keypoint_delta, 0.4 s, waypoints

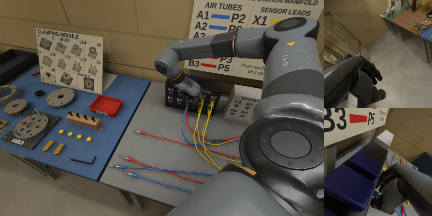R 124 501 502, 3 99 11, 95 1 -32, 23, tips 17 27 124, 25 67 124, 6 67 125, -13 40 67. L -542 101 -218, -1 100 0, 99 1 -14, 22, tips 16 -28 124, 25 -66 124, 6 -66 124, -13 -40 66. Base. Head -35 48. Camera 611, 0 74 67, 100 0 0

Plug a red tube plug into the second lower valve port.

R486472471501501495494501506t500501500i500500500m500501499r500500500 L500500500504500499495500501t500500500i500500500m500500500r500500499 B500500500
